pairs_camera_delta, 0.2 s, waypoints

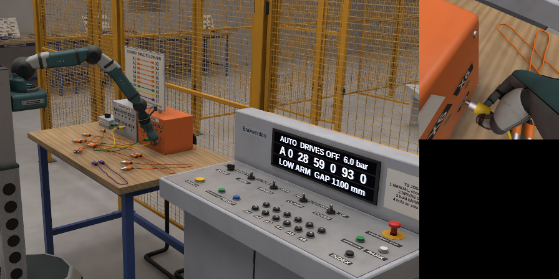R -309 18 3149, -4 58 81, 46 73 -50, 6, tips 15 32 124, 15 61 125, 7 45 63. Base. Camera 1824, 2 -96 -28

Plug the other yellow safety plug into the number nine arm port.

position x=+6 y=-2 z=+6 rotation rx=+0.1 ry=+0.0 rz=-0.1 grip=-6 thumb thumb_x=+3 thumb_y=+21 thumb_z=-7 index index_x=+4 index_y=-22 index_z=-9 middle middle_x=+0 middle_y=+0 middle_z=+0
